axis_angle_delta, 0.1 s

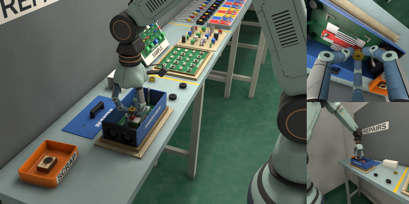R 407 5 83, -1 0 -100, 1 100 0, 19, tips 0 -17 146, 16 9 146, -15 9 146. Base. Camera 48 700 613, 33 -77 -54, -92 -39 0

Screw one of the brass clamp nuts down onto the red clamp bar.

position: 0.0 0.0 -0.4; gripper: 0.4; thumb: 0.0 0.9 -0.4; index: -1.2 -0.7 -0.6; middle: 1.1 -0.7 -0.6
base: 0.0 0.0 0.0
